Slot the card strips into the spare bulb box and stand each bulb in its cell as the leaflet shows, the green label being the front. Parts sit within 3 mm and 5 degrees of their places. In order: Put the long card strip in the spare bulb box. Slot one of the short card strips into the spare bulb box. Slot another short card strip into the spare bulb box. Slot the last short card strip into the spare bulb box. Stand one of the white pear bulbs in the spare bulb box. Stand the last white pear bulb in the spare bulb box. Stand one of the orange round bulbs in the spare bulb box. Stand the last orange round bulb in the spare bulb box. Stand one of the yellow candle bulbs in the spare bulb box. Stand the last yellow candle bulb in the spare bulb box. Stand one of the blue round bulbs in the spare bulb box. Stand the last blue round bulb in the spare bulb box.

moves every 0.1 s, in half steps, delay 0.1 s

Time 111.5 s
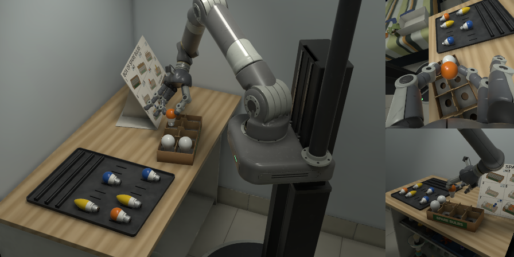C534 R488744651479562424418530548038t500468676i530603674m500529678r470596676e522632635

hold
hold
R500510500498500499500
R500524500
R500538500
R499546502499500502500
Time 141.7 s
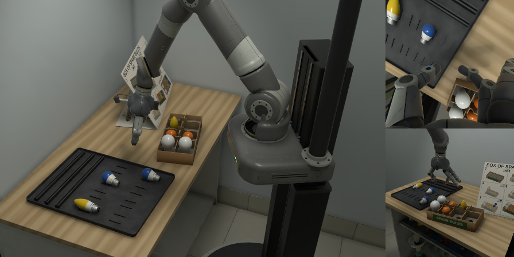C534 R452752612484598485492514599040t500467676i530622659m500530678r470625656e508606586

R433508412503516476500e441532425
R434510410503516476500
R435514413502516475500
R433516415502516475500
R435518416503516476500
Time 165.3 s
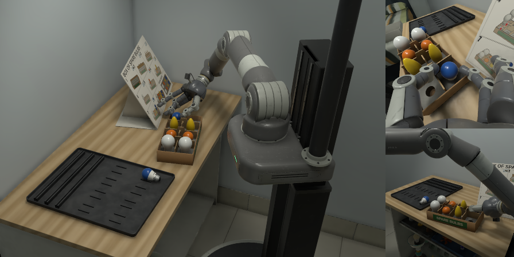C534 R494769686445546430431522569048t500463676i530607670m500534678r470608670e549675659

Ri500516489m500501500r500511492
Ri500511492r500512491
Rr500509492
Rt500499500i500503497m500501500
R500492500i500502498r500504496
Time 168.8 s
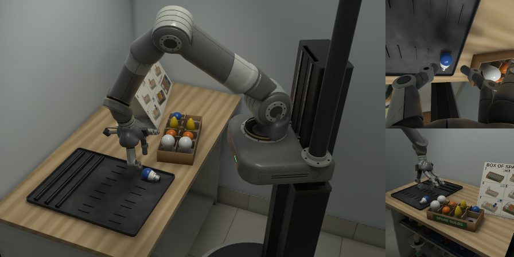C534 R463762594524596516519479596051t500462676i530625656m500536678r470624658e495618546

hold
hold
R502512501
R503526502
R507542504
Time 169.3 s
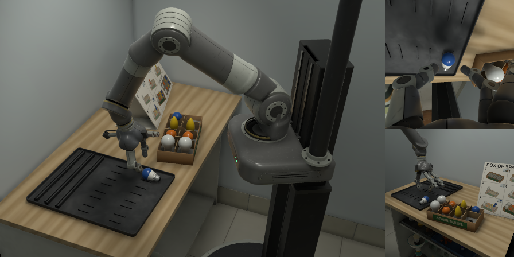C534 R464765593524596516519479596051t500462676i530625656m500536678r470624658e493620547

R507550504
R507546504
R508538505
R507526504
R503516502
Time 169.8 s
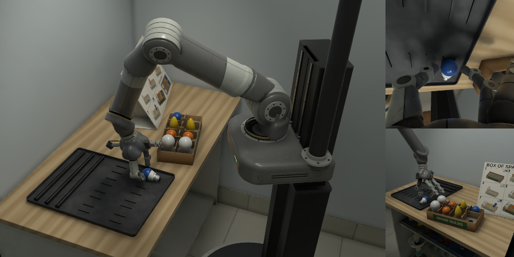C534 R466777595524596516519479596051t500462676i530625656m500536678r470624658e487627548

R502508501
hold
hold
Rt500504500m500496500r500501499
Rt500510500m500495500
Rt500505500m500495500
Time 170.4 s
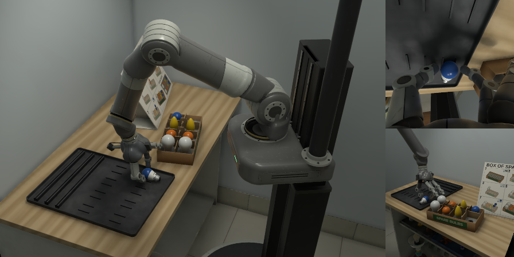C534 R466778595524596516519479596045t500465676i530625656m500533678r470623659e487627549

Rt500505500m500495500
Rt500499500m500495500
Rt500503499i500499501m500496499
Rt500506499i500493506m500493498r500498501
Rt500508498m500491497r500493505
Ri500493506r500491507
Rt500508498i500492506m500490497r500493505
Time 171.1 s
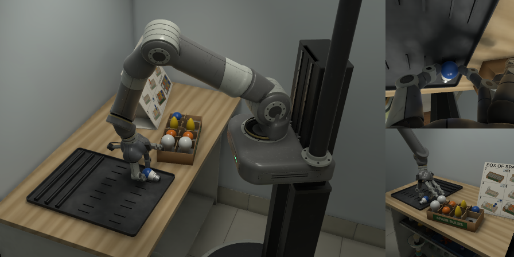C534 R466778595524596516519479596038t500469676i530620661m500530678r470615665e487627549

Ri500492506m500489497r500497502
Ri500492506r500499500
Rt500508498i500492505r500501499
R500498500i500492505
R500488500i500492505
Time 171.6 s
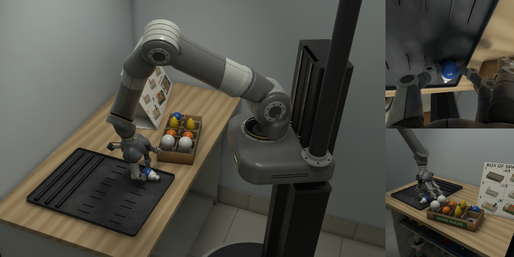C534 R466778595524596516519479596037t500469676i530608670m500530678r470603673e487627549

R502476501i500492504r500505497
R500458512499498502500
R498442525498494506500
R495432544494488513500i500495502
R495430563491484518500
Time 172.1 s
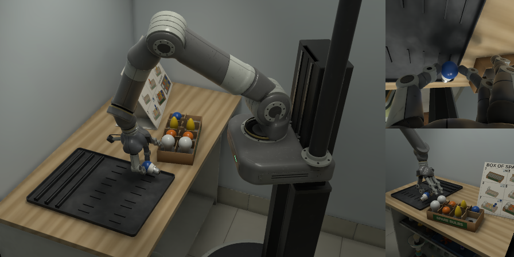C534 R465767599520597516516481597037t500469676i530599674m500530678r470607671e495616553

R493430578492480521500
R495434582492480523500
R499438583491480525500e568448584
R502444582489478524500e562460573
R506452580489478524500e557472567
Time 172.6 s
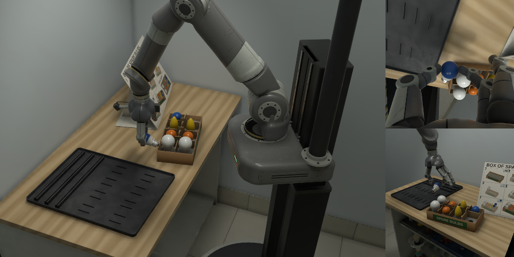C534 R464748621496600509499491600037t500469676i530595676m500530678r470608670e512600575

R510458577491478525500e552478564
R515462576491478525500e546486562
R517468573488478526500e538494560
R519474571488480526500e527504558
R524480570490478527500e519510560
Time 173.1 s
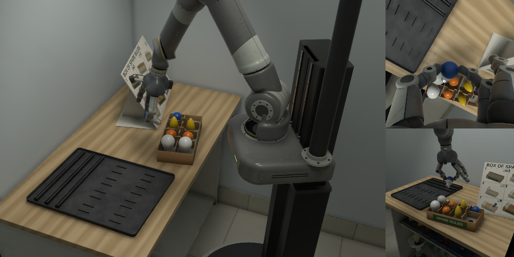C534 R467738642472596496479498598037t500469676i530595676m500530678r470608670e524598592

R530484572490476527500e511518564
R534486574489476529500e505530570
R542494575487474532500e498544582
R551500576486470534500e495560597
R557506574485470535500e502572608
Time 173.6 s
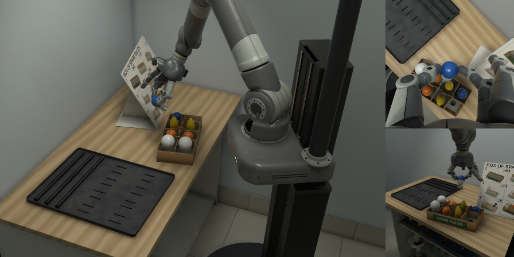C534 R477734661450584477456499590037t500469676i530595676m500530678r470608670e525607613

R562516566485470535500e524580615
R568522558485470535500e546586617
R575526550485470535500e554598613
R579532543485470535500e567608607
R583538534483468537500e587618601
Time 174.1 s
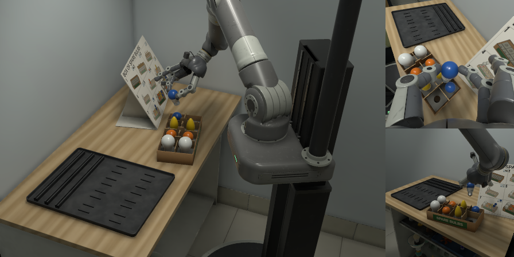C534 R495738678437560451433490574037t500469676i530595676m500530678r470608670e538632643

R583540527485470535500e595618585
R567532517488478526500e576594556
R543522506492486516500
R519512500495492508500
hold
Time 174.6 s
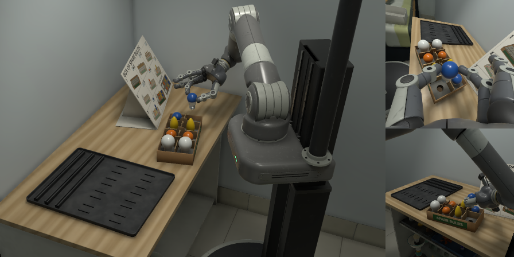C534 R512745683437538432423479560037t500469676i530595676m500530678r470608670e555653657

hold
hold
hold
hold
R499500497
hold
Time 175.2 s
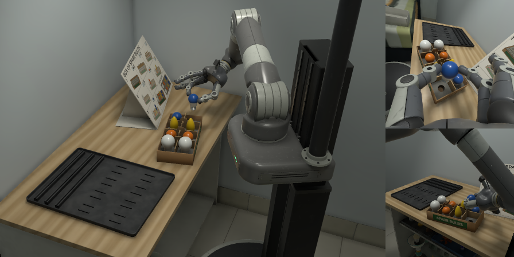C534 R513745683437538432422479559037t500469676i530595676m500530678r470608670e555653657

hold
hold
R502512501
R502528501
R500542500
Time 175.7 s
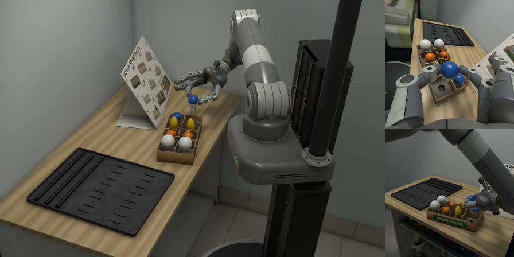C534 R513748683438538431422479559037t500469676i530595676m500530678r470608670e555656657

R500552500
R500554500
R500552500500500500500
R500544500
R499536497
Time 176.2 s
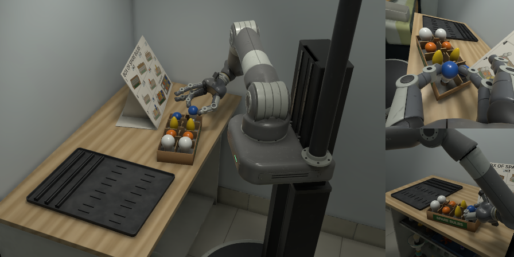C534 R513762683438537431422479559037t500469676i530595676m500530678r470608670e556668660

R499528497
R500522500
R500518500
R500512500
R500506500
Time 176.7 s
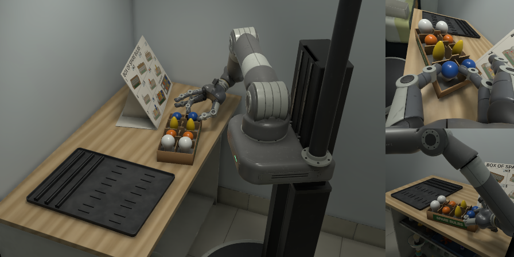C534 R513768683438537431422479559037t500469676i530595676m500530678r470608670e556673660

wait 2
Rt500506499m500491498
Rt500502499m500497499
Rt500499500m500501500
Rt500498500m500502500
Rt500497500m500503500
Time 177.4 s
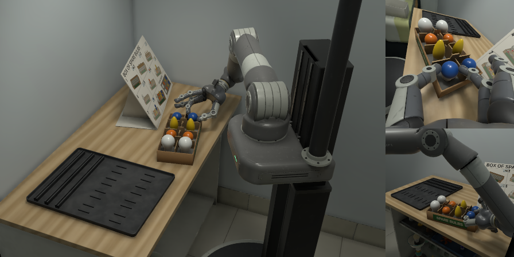C534 R513768683438537431422479559040t500468676i530595676m500532678r470608670e556673660

Rt500496500m500503500
Rt500496500i500507497r500504497
Ri500518490r500508494
Rt500498500i500520488m500501500r500506495
Ri500518488r500512490
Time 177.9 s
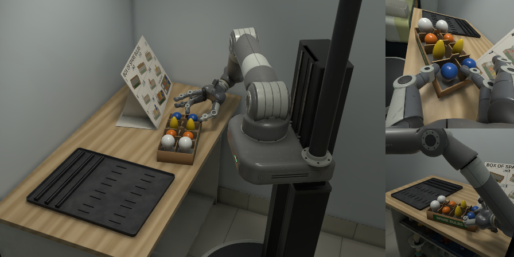C534 R513768683438537431422479559047t500464676i530609669m500534678r470610669e556673660

Ri500513490r500512491
Ri500510493r500510492
Ri500506495r500506495
Ri500504497r500505496
R500490500
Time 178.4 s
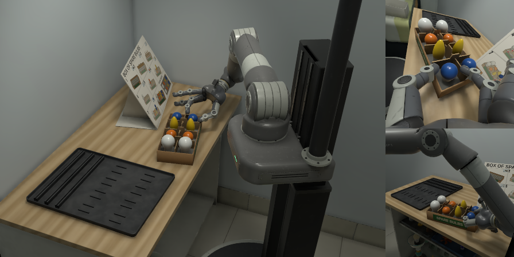C534 R513768683438537431422479559048t500463676i530624658m500535678r470617664e556673660

R501478498
R502460497502498497500r500505495e487458494
R502448497506496494500
R501442491511494490500
R504442486516490486500r500503497
